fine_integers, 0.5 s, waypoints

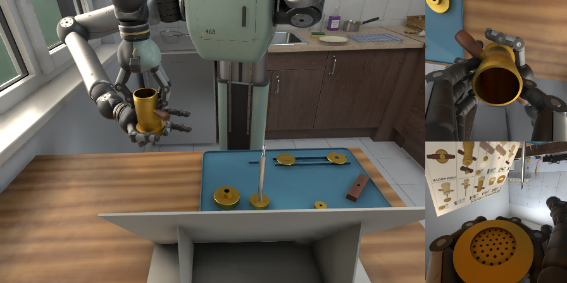R 563 -27 166, 37 93 -1, -93 37 1, 10, tips 0 -22 142, 23 77 145, 0 6 141, -23 77 145. L 544 -67 238, -2 -1 -100, 42 -91 0, 46, tips 0 34 144, 23 -29 148, 0 -30 147, -23 -13 144. Base. Camera 1038 292 505, -78 -31 -55, -35 94 -3
56312,-2677,16646,-9315,13772,9287,1008,0,-2209,14181,2303,7742,14485,0,569,14104,-2303,7739,14488,54385,-6706,23780,30603,6689,-356,4650,0,3383,14437,2303,-2914,14769,0,-3037,14666,-2303,-1278,14368,0,0,0

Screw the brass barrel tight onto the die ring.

55976,-2702,16810,-9560,13503,9484,1401,0,-2469,14190,2303,7862,14487,0,831,14051,-2303,7859,14489,54622,-6550,23932,30696,6275,-247,3176,0,566,13496,2303,-242,13820,0,-1439,14239,-2303,-1271,14356,2,-6,2
